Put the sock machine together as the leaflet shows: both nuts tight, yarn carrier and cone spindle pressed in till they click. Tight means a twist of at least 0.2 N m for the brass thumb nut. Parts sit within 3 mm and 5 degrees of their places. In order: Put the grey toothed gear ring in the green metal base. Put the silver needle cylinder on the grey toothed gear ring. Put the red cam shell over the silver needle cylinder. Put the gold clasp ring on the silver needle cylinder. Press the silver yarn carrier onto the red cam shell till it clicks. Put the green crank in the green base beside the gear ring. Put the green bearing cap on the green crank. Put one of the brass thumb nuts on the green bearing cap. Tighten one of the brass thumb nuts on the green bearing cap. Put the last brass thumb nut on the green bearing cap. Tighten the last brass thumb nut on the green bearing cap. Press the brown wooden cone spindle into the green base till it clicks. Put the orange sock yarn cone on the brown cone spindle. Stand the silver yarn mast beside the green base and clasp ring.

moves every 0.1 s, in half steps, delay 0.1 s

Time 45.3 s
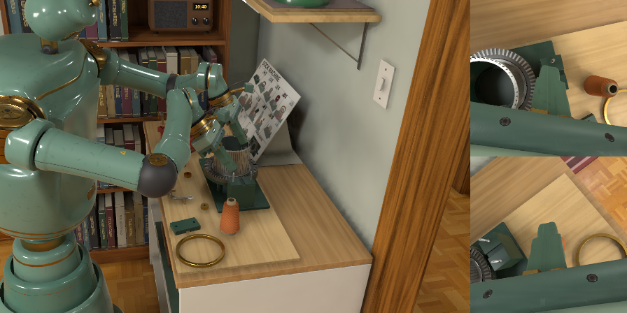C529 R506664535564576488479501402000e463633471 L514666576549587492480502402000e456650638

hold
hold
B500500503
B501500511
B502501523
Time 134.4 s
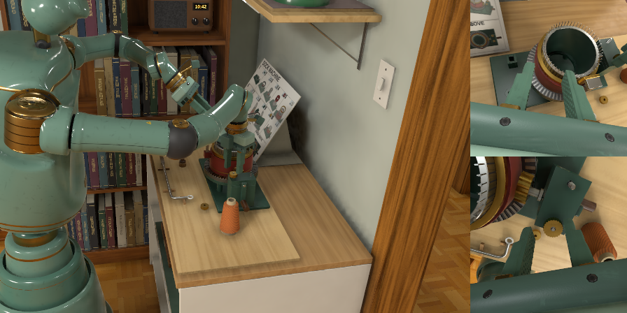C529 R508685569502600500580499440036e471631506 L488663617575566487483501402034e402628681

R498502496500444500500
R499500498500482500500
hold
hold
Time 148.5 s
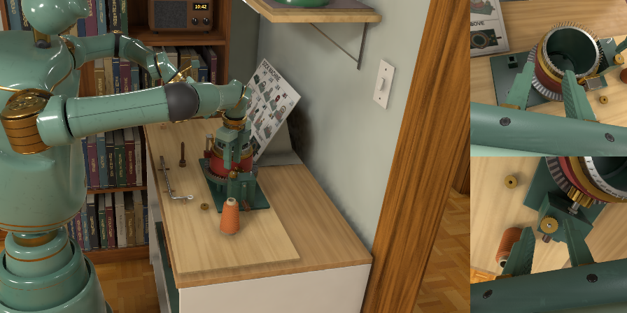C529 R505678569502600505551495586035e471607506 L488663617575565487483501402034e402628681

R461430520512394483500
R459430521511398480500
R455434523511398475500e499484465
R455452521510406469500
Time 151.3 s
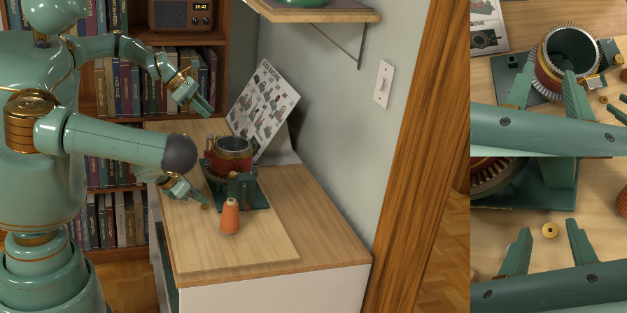C529 R485706563564567538550500414041e473629487 L488663617575565488483501402034e402628681

R511532510501496502500e495528498
R513532509e492538493
R512528508501500502500e494530496
R509518505
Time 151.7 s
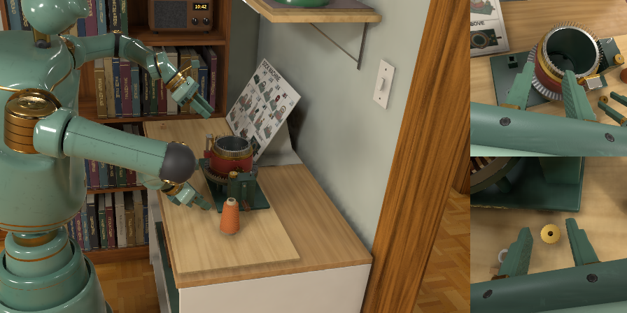C529 R488713565563567539552501414041e472635487 L488663617575566488483501402034e402628681

R503510503
R501506502
hold
hold
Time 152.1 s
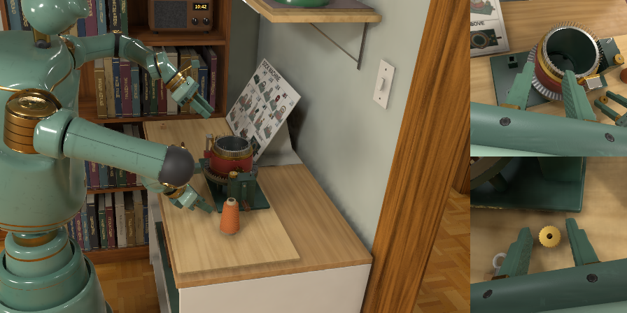C529 R489715566563567539552501414041e471637488 L488662617575565488483501402034e402628681

R499498498500500500460
hold
hold
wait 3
R498490501
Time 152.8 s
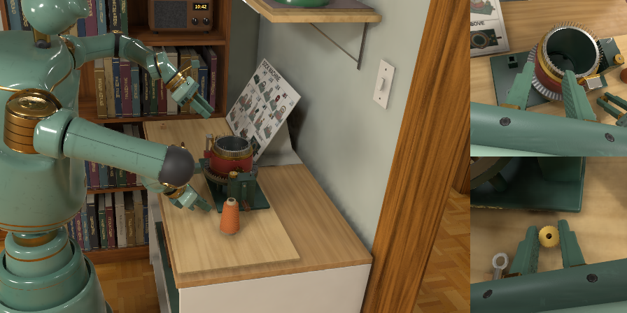C529 R489715566563568539552501414024e471637488 L488662617575565488483501402034e402628681

R497476499
R492456493500504500500
R490436487500508500500
R495422485498512501500
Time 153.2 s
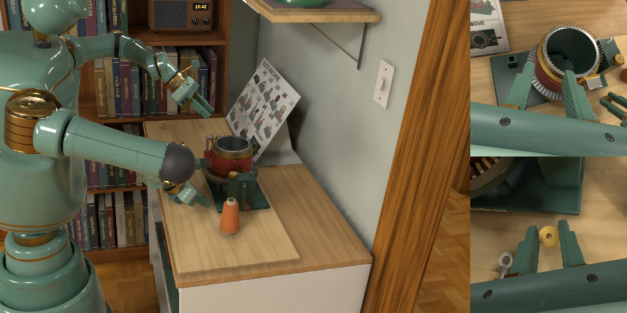C529 R488710565563567538551502414024e472634486 L488663617575565488483501402034e402628681

R509412487498516501500
R533412496500518500500
R555418506500518500500e504438509
R569428512500518500500
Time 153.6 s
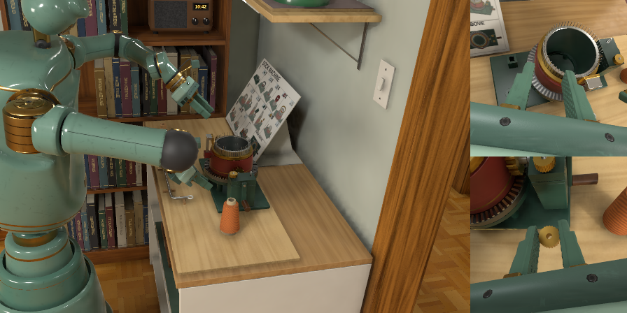C529 R491692563566568531541502409024e473624483 L488662617575565488483501402034e402628681

R576438518500520500500
R579464523500518500500
R574490528499516498500
R555506523499512498500
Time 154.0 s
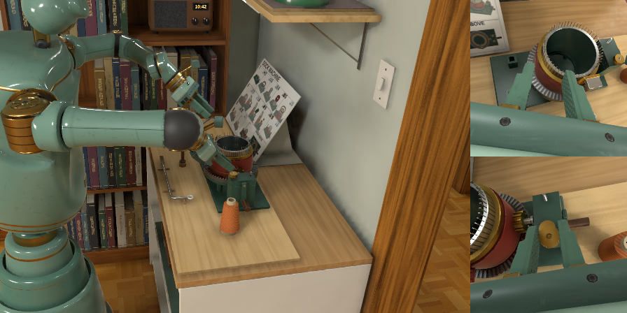C529 R507679567570568521528502404024e474615489 L488662617575565488483501402034e402628681

R532510516
R514506507500502500500
hold
hold
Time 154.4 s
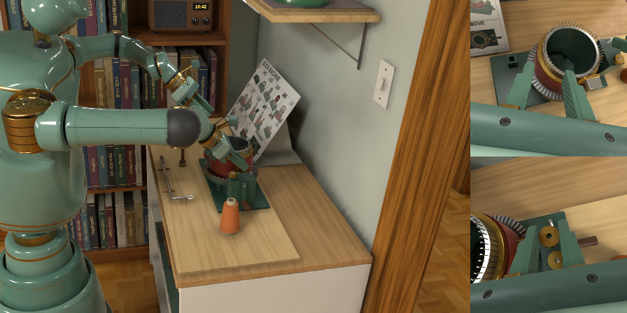C529 R516681570571568517522501403024e474617495 L488663617575566488483501402034e402628681

R506502499
R514504502501500497500
R522506505
R528506505501500497500
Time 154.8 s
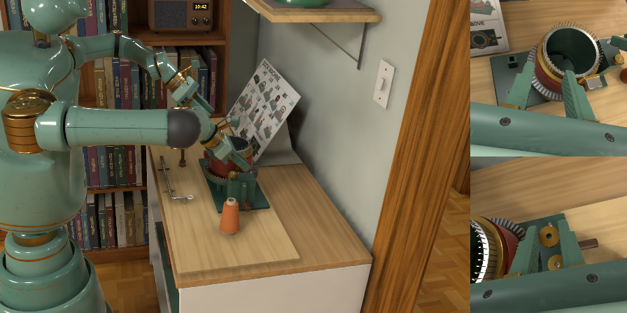C529 R518682571571568517522501402024e474617495 L488662617575565488483501402034e402628681

R524506504
R512504503
R504500500
hold
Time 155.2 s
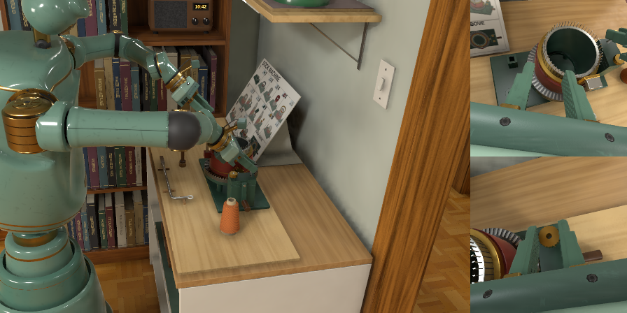C529 R523683572572567517522501402024e474619496 L488663617575566488483501402034e402628681

hold
R500502500499500498500
R500504500
R498508501
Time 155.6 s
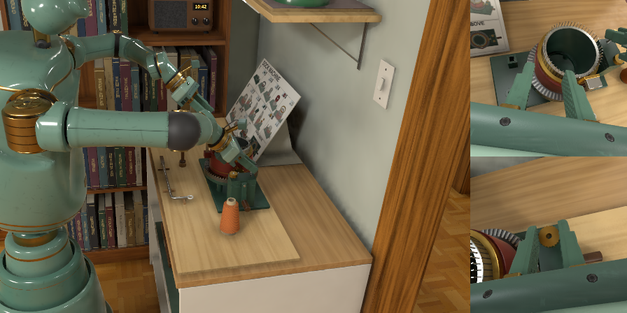C529 R523684572573567517522501402024e474620496 L488662617575565488483501402034e402628681

R498510501
R499512498
R499512498
R500510500
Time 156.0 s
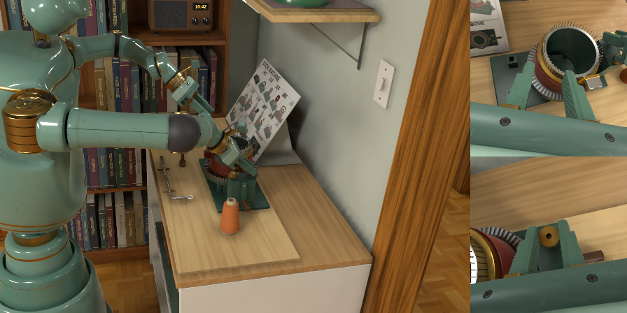C529 R523686572573567517522501402024e473621497 L488662617575565488483501402034e402628681

R500506500
R500502500
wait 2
R500502500500498500515
R500500500500498500514
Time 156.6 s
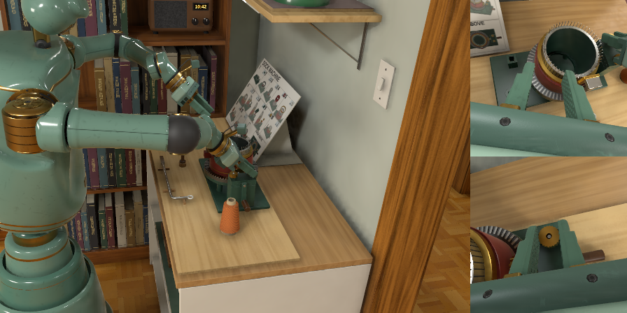C529 R523687572573567517522501402024e473622497 L488662617575565488483501402034e402628681

hold
R499496498
R497488499
R497480499498500501500
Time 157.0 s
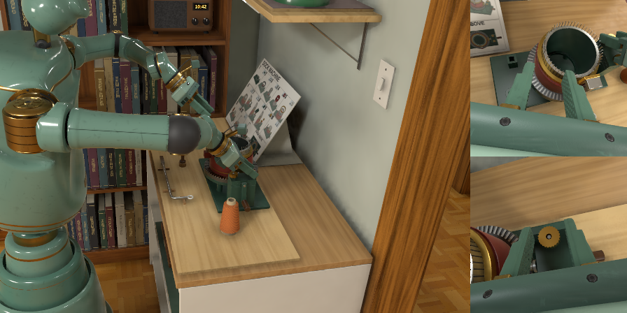C529 R523687572573567517523501403038e473622497 L488663617575565488483501402034e402628681

R496480495496500515500
R492486493491500533500
R488492492488500545500
R481498493487500554500
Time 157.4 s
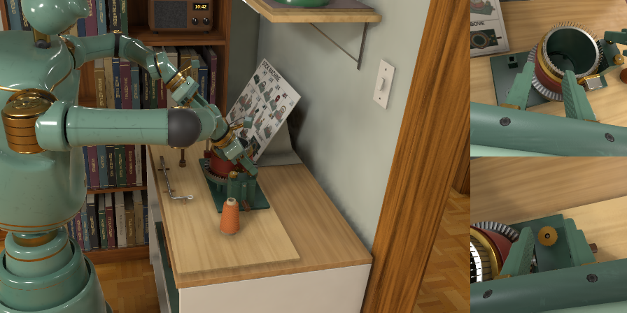C529 R522684570561578514523499403038e474617496 L488662617575565488483501402034e402628681

R481500491486500557500
R480502489486500557462
R480500489488500551500
R481498493490498546500
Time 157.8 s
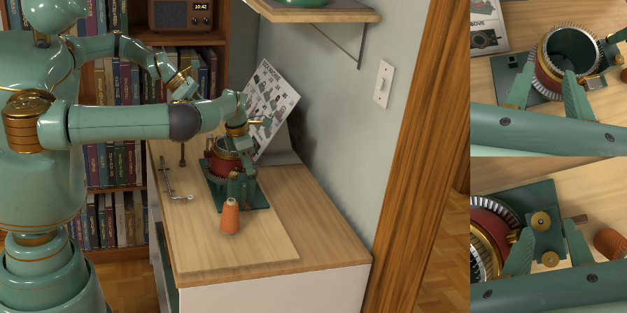C529 R518684568523597505523499403021e473616502 L488663617575566488483501402034e402628681

R487498495493498532500
R489500496494500520500
hold
R497500499499500503500
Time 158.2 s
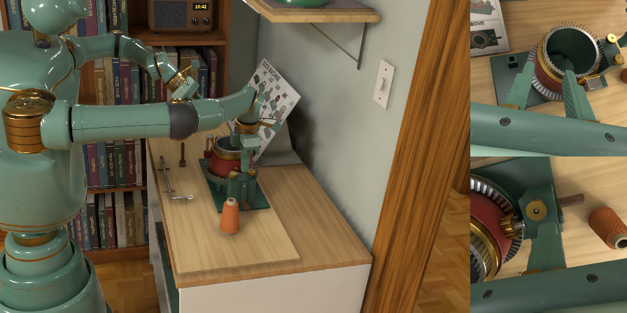C529 R516684567501600500524499403000e471619510 L488663617575566488483501402034e402628681

hold
hold
R499508498
R499518498500502500500
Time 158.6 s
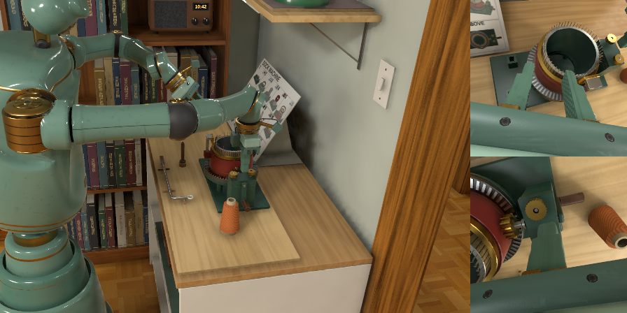C529 R516684567501600500524499403000e471620511 L488662617575565488483501402034e402628681

R499522498
R497520503502502499500
R497512521
R500504538
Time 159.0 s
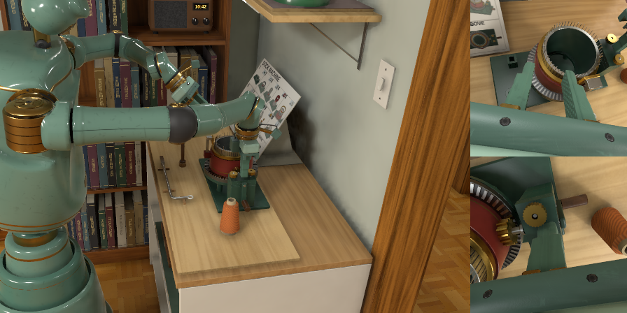C529 R515689568501600500522500403000e471622511 L488663617575566488483501402034e402628681

R506498537499500498500
R514498526
R530498517
R527498507
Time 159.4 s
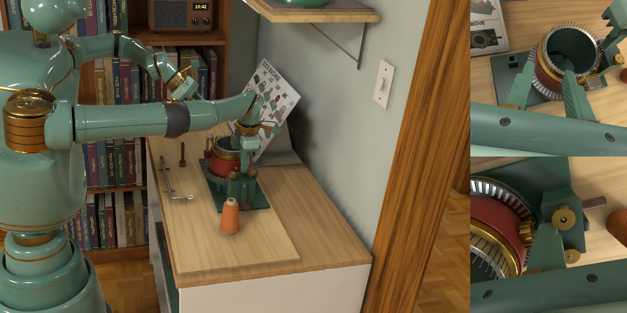C529 R516689575501600500522500403000e466625523 L487662617575565488483501402034e402628681

R513498499e461508559
Re479504531
hold
hold
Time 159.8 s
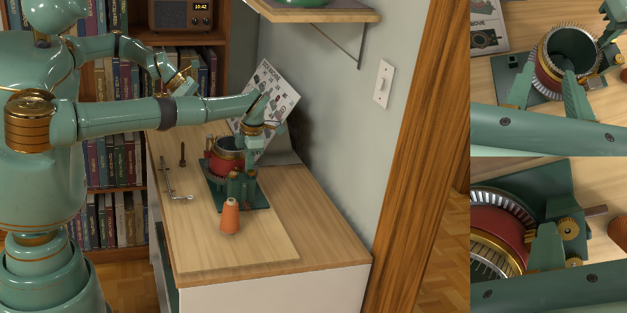C529 R519689576501600500523500403000e459627536 L488663617575565488483501402034e402628681

hold
hold
hold
hold
R502498495500470500536e517496475
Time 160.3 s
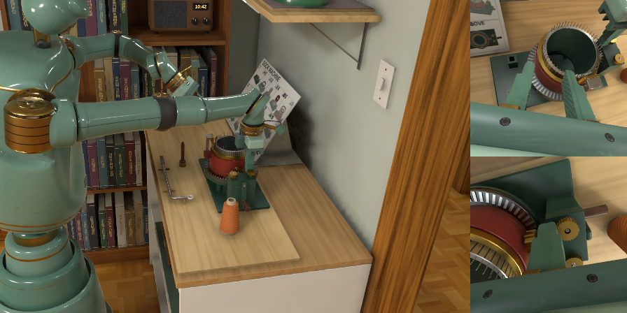C529 R519689576501600500523500403000e458627537 L488662617575565487483501402034e402628681

R502498495499440498500
R503498492499428498500
R516498473496424495500
R519498469497440497500
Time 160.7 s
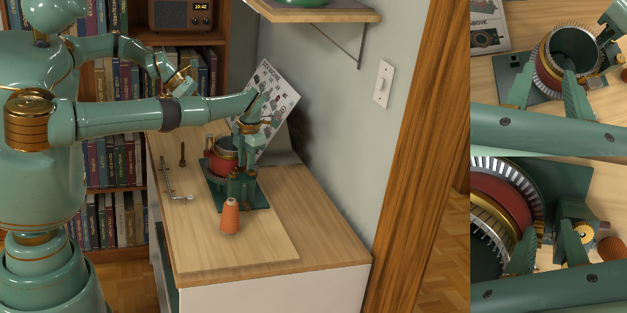C529 R517689580500600502556501417030e461626532 L487662618575565488483501401034e402628681

R521498464495472498500
R519500456
R512500453
R504500461
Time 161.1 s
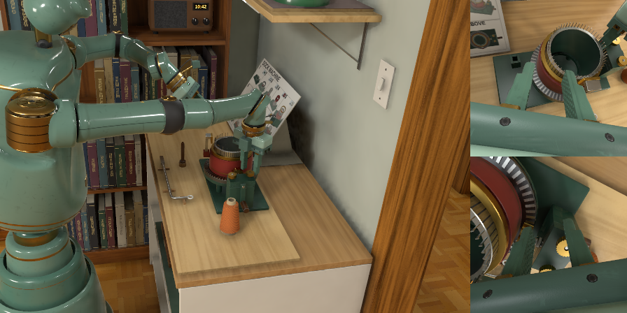C529 R521689575501600501577500436036e463626530 L488663617574566487483501402034e402628681

R498498481
R499500494
hold
hold
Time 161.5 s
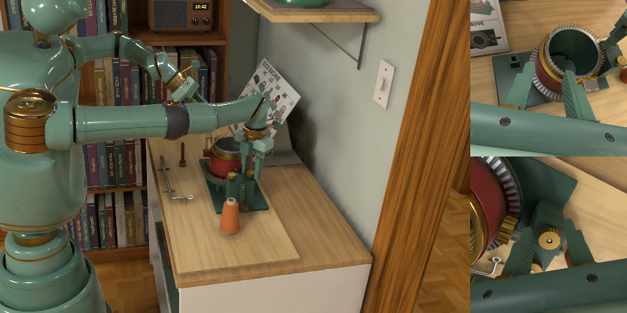C529 R521689571501600500576499435036e466626523 L488663617575565487483501402034e402628681

R497498499500500500464
hold
hold
hold
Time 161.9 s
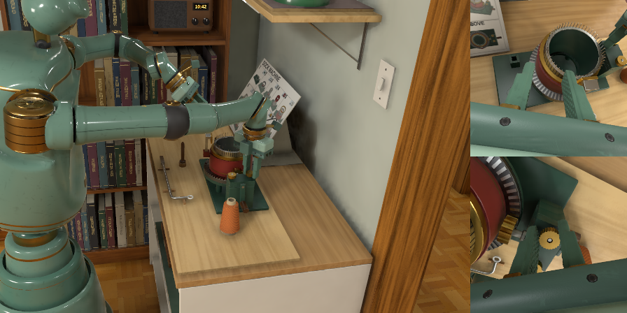C529 R521689571501600500576499435024e466626523 L488662617575565488483501402034e402628681

hold
R500498500500528500500
R500498500500570500500
R498498501500596500500e498490505
R498498501500604500500
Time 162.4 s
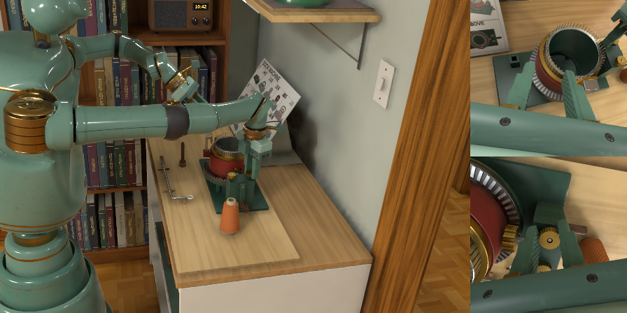C529 R521689570501600500550499413024e466626523 L488662617575565488483501402034e402628681

R497498503500604500500
R496498506500606500500
R495498509500606500500
R496498511500604500500
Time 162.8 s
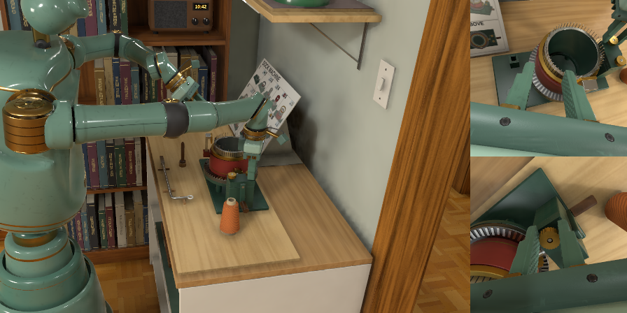C529 R521689569501600499472499404024e466625524 L488662616575565488483501402034e402628681

R497498512500606500500
R498498514502606499500e498490505
R499498516504604498500e503488501
R500498515504606498500
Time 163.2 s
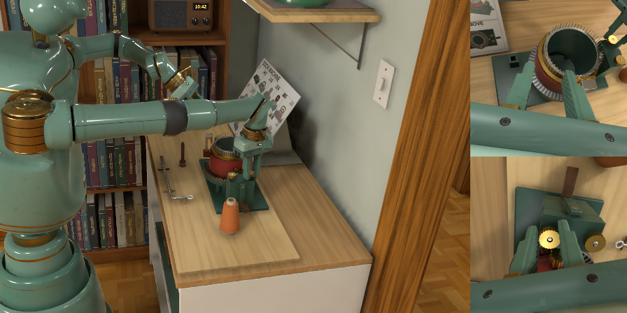C529 R521689568500600498412499453024e466624525 L487662616575565488483501402034e402628681

R503498516504606498500
R506498517504606498500
R506498517503606497500
R502498514503606497500
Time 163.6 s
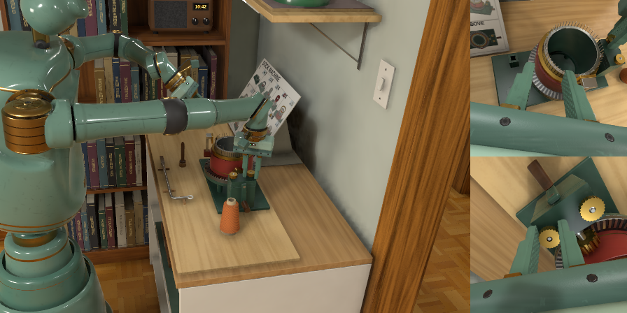C529 R521689569499600498405500530023e466624525 L487662617575565488483501402034e402628681

R501498513504606498500
R503496512504606498500
R505496511503604497500
R505496511503606497500
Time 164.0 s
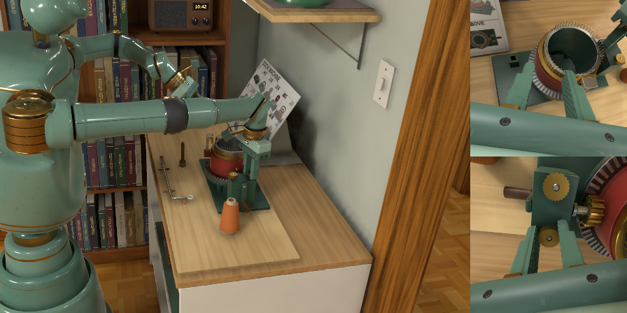C529 R520689570499600499455500589023e466623525 L487662617575565488483501402034e402628681

R506496508503606497500
R505496506503606497500
R507496506501606497500
R506496504501606497500
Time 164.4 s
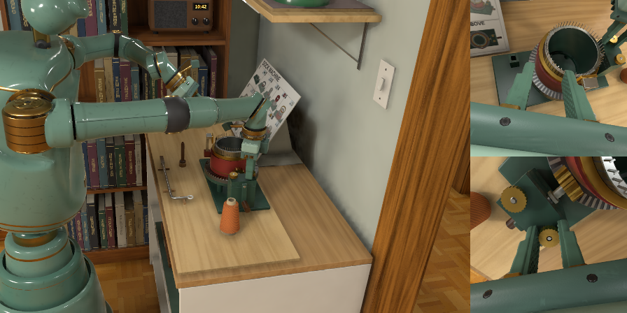C529 R520689570500600500533500594023e467622523 L487662617575565488483501402034e402628681

R506496504501576497500
R505496502501534497500
R504496500501508497500
hold
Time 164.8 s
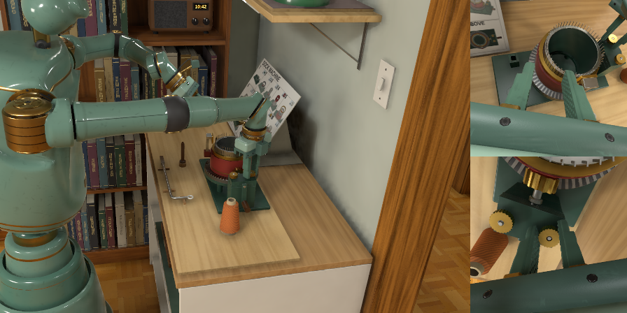C529 R520689571500600500571500571023e466622524 L487662617575565488483501402034e402628681

hold
hold
R504496500501534497500
R504496500501568497500
R504496500499580498500
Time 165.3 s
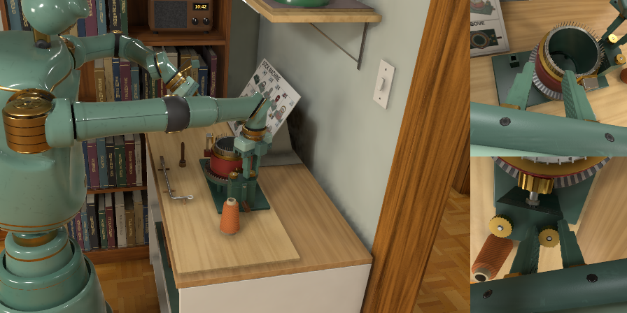C529 R521689571500600501582499557023e466622524 L488662617575565488483501402034e402628681

R504496498499580498500
R502496499499580498500
R501496497499576498500
R501496497499546498500
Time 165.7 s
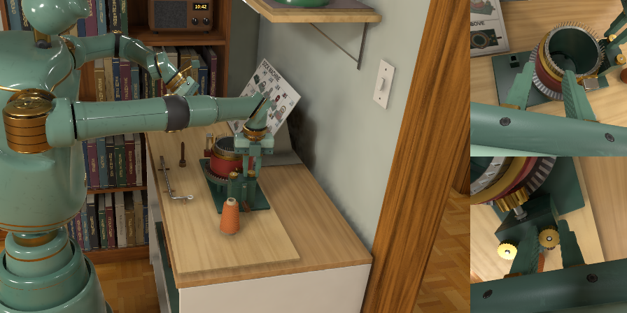C529 R521689571501600500600499499023e466622524 L488663617575566488483501402034e402628681

R499496498
hold
hold
R499496498499500498514
R499496498499500498511
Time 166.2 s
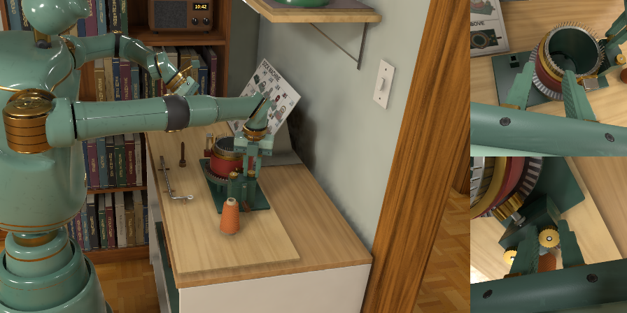C529 R521689571501600500599499486023e466622524 L488663617575566488483501402034e402628681

hold
R497498499500498500500
R498500501500490500500
R500500500500454500500
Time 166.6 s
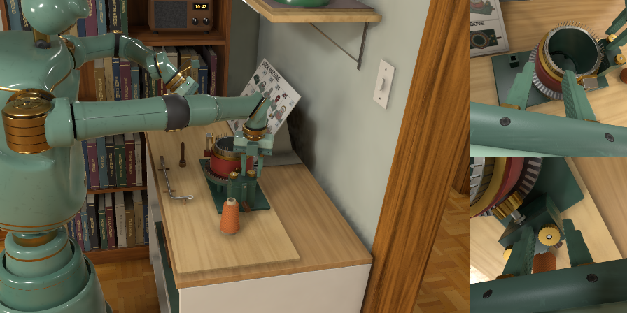C529 R521689570501600500599499486034e466621524 L488662617575565488483501402034e402628681

R500498500500414500500
R497498499500396500500
R497500499500394500500
R500500500500392500500
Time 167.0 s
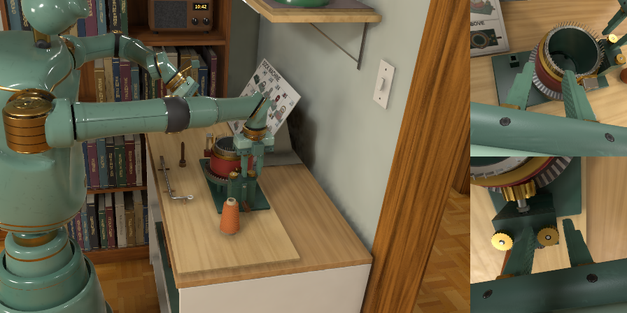C529 R521689571501600501592499540034e467622523 L488663617575565488483501402034e402628681

R500500500499392498500
R497500499499392498500
R499498498500392500500e500500500
R500498500500392500500
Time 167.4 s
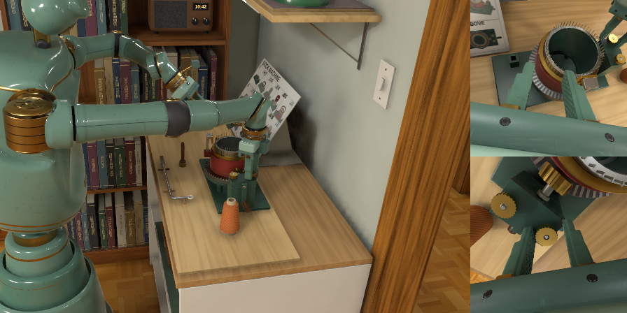C529 R521689571502600501532499595034e467624522 L488663617575565488483501402034e402628681

R498498501500392500500
R497498499500392500500
R499500498499394498500
R500500500499394498500
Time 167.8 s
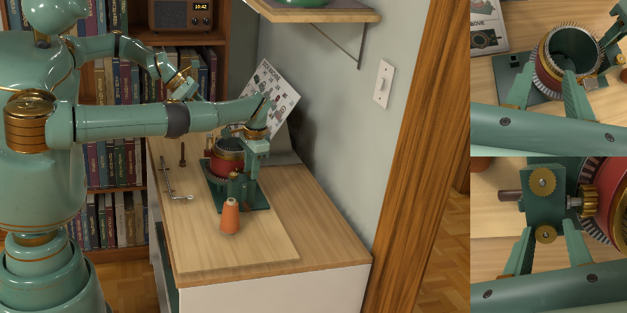C529 R521689571501600501461499592034e467625523 L488663617575565488483501402034e402628681

R498498501500392500500
R497498499500394500500e498498505
R499500498500394500500
R500498500499392498500
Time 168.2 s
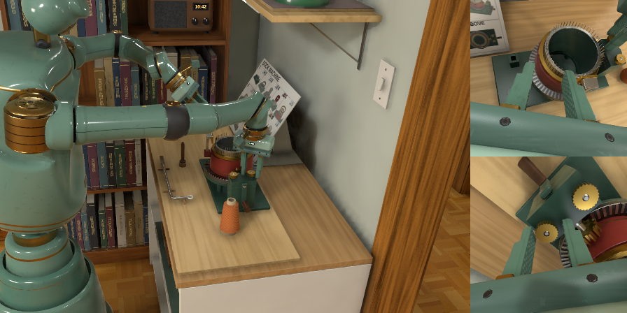C529 R521689571500600501403500524034e466626523 L488662617575565488483501402034e402628681

R500500500499392498500
R500500500500394500500
R500498500500392500500
R498498501501392497500
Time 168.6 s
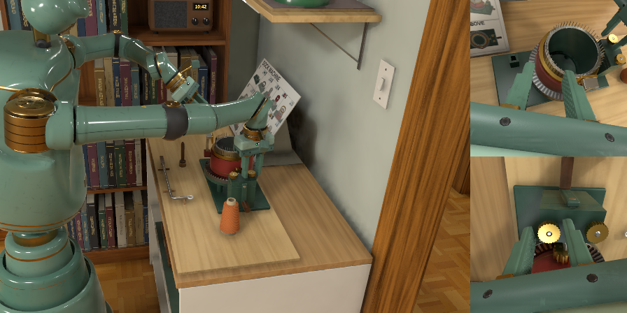C529 R521689571500600500417500445034e465627525 L488663617575566488483501402034e402628681

R499500498499392498500
R499500498500392500500e502498499
R498498501500394500500
R500498500500394500500
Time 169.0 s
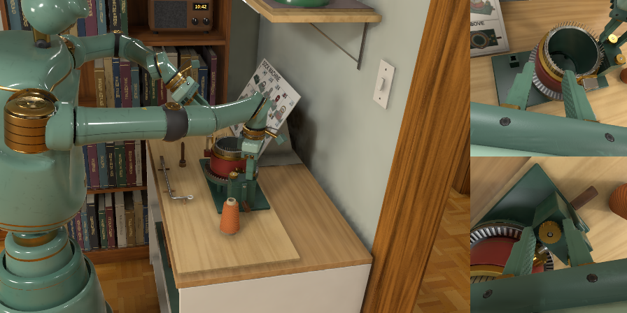C529 R521689571500600500485500401034e466627524 L488663617575566488483501402034e402628681

R499498498500392500500
R500500500502394499500
R500500500502400499500
R500498500499438498500
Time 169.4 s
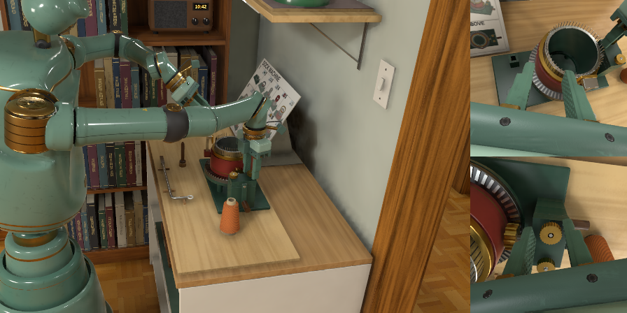C529 R521689571501600500554499416034e466628524 L488662617575565488483501402034e402628681

R499498498499478498500
hold
hold
R499502498501500502500
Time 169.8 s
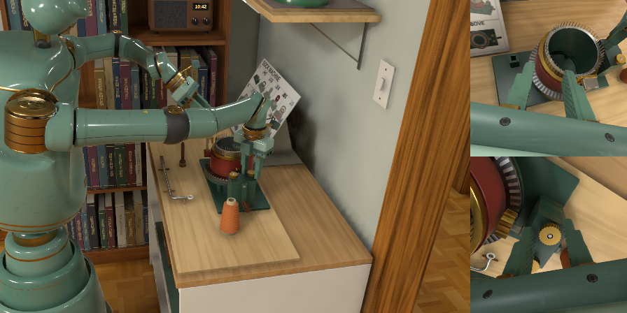C529 R521689570502600500581499442034e466629522 L488662617575565488483501402034e402628681

R498504496501500502466
hold
hold
R497500499
